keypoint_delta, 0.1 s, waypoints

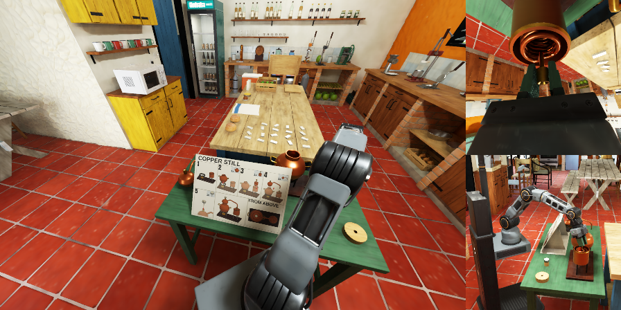R 497 476 562, 30 91 28, -68 0 73, 20. Base. Camera 1483, 0 63 78, 100 0 0

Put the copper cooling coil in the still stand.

R500515500487501514513501486 B500500499
